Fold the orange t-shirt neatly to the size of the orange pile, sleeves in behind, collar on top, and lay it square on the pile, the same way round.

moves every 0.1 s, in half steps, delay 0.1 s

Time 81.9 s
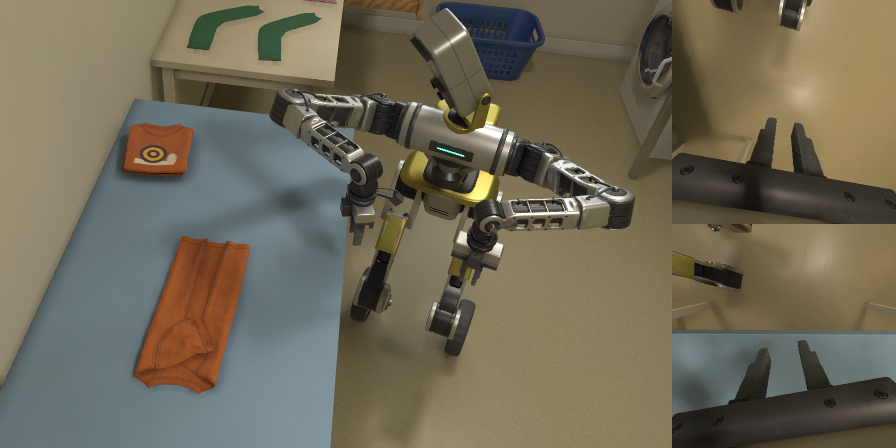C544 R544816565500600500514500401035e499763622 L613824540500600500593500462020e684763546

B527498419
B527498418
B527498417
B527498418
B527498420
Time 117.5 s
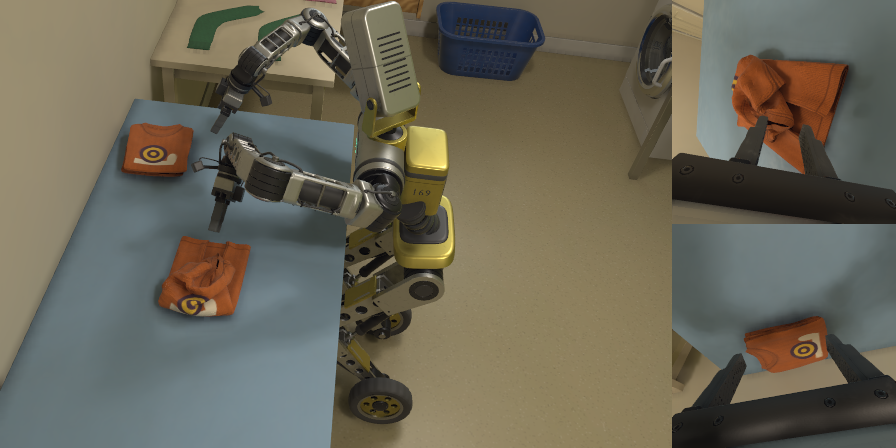C544 R451803656457590502494500400099e511760716 L459822568479569431507572569040e493755544

L497474501523500498500
L497474501525500497503
L497472501524500499500
L498474499523500498500
L497474501523500498500
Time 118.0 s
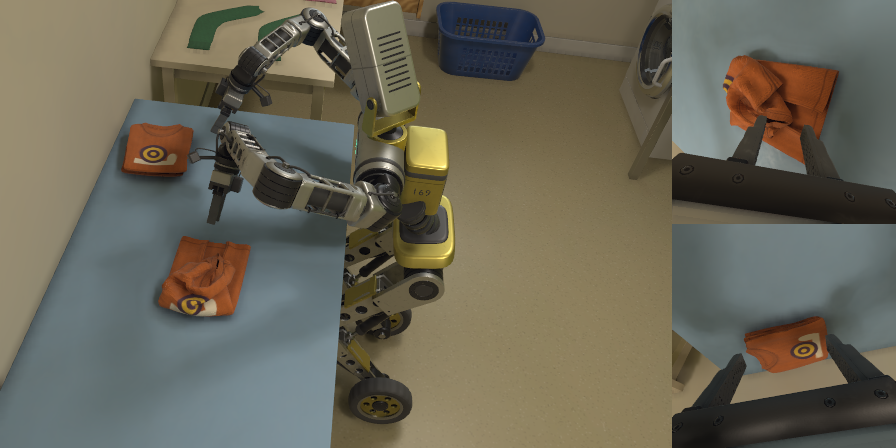C544 R451803656457590502494500400099e511760716 L459815568481582447508555583043e498752534

L497474501524500496500
L497474501525500497500
L498476499523500498503
L498484499513500499500
hold
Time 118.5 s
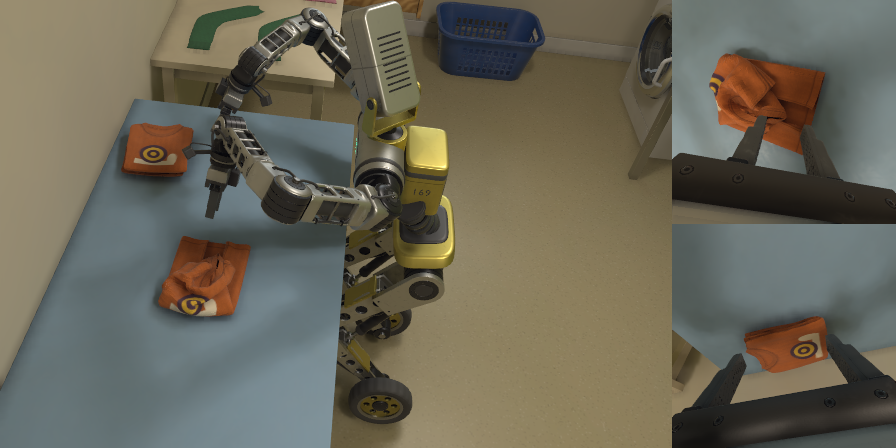C544 R451803656457590502494500400099e511760716 L458808569483593466509536593045e503752524

hold
hold
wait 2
L500504496503496502500
L502506489510490504500
L502510485515488502500
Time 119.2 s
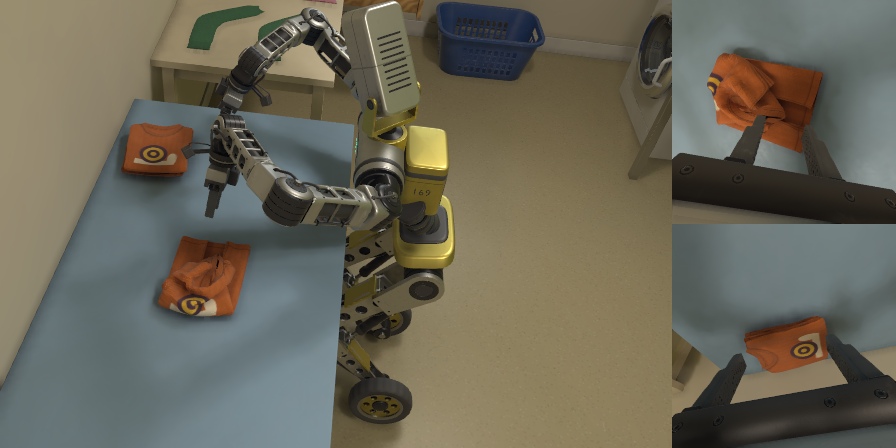C544 R451803656457590502494500400099e511760716 L458808568483593468508533594046e504753523

L503512483517486503497
L506512480518484505500e524512466
L504512479520482506500
L505514477521480504500
L504516474524480503500
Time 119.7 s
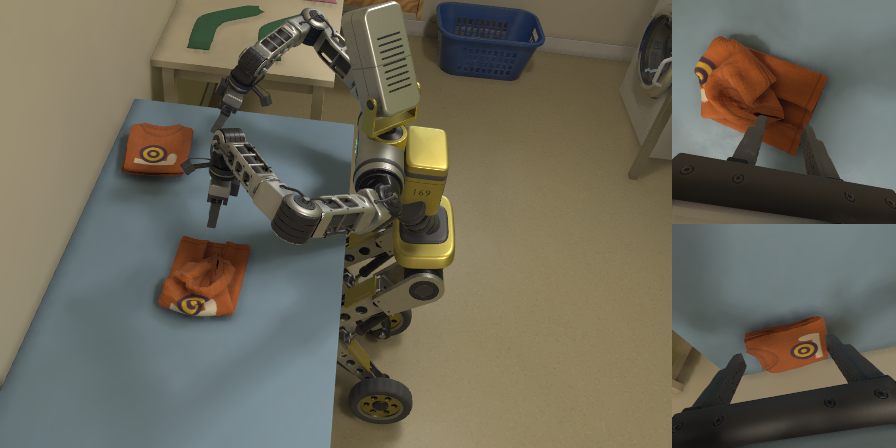C544 R451803656457590502494500400099e511760716 L459811563483597481494518598043e509757514

L504516474526478504500
L503516473525476506500
L504516472525476506497
L504516472526478507500
L504516472527478505500
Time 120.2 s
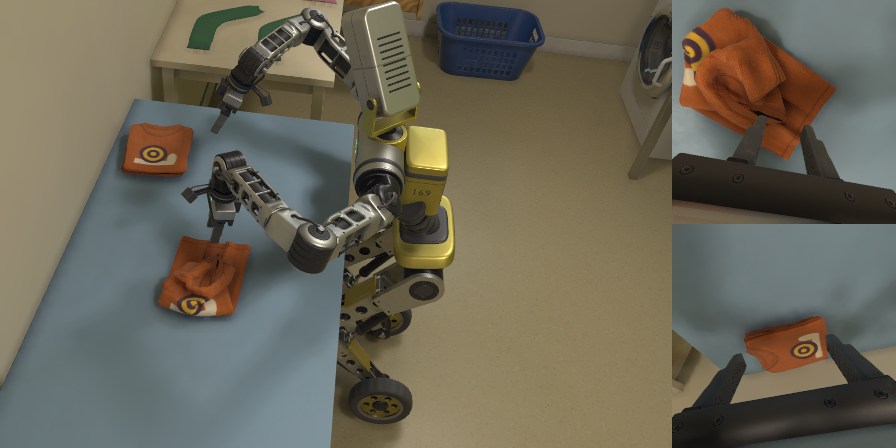C544 R451803656457590502494500400099e511760716 L460815556480598500472494596041e519765502

L504516472527476505500
L502514471525476506500
L502514471525476506500
L504514472526478504497
L503514473525480506500
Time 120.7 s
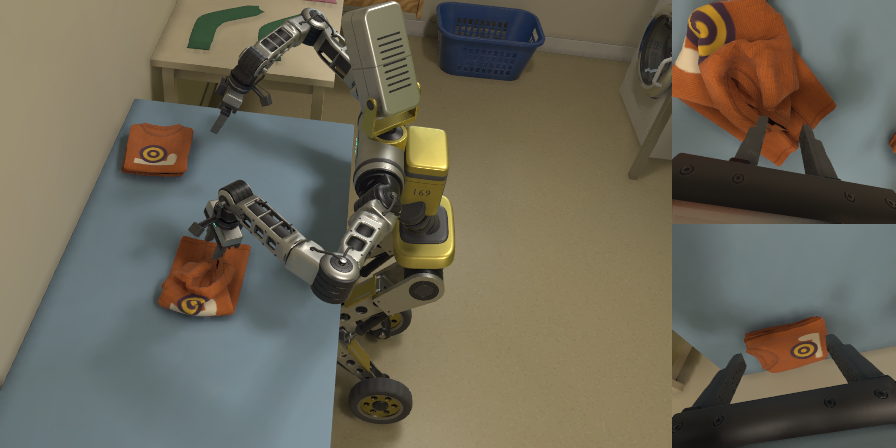C544 R451803656457590502494500400099e511760716 L461819548472594519454470583040e532776493

L502512475523480505500
L502512478519482503500
L501510479518484505500
L500510481517484503500
L502508482514486504500
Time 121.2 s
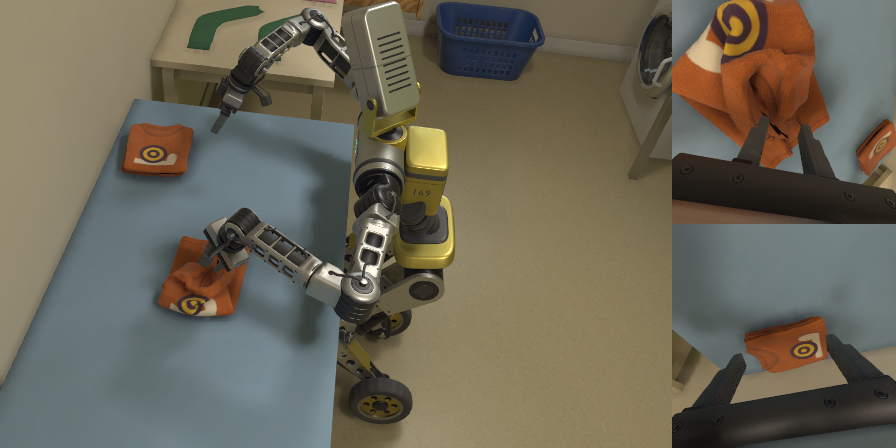C544 R451803656457590502494500400099e511760716 L461822542464587532442452565037e543785489

L501506487511490502500
L500502493506494502500
L499500497
hold
hold
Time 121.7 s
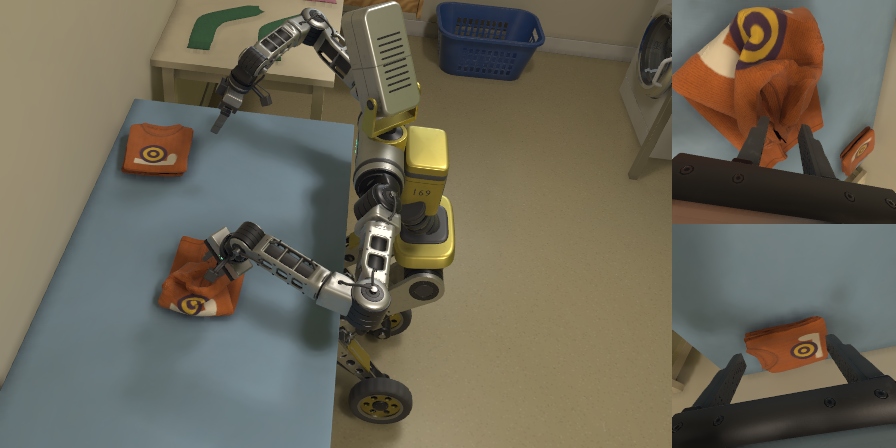C544 R451803656457590502494500400099e511760716 L462824539459584536438445556037e548788488

L496506502
L494512506
L491516506
L490518508500502500497
L489522510
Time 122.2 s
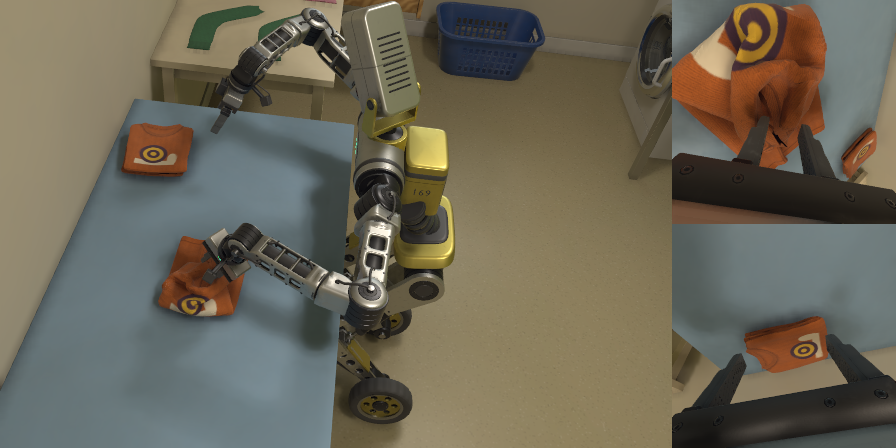C544 R451803656457590502494500400099e511760716 L460826540459584536438445556037e547787488

L489522510
L489522510
L489520510
L490516508
L492512505
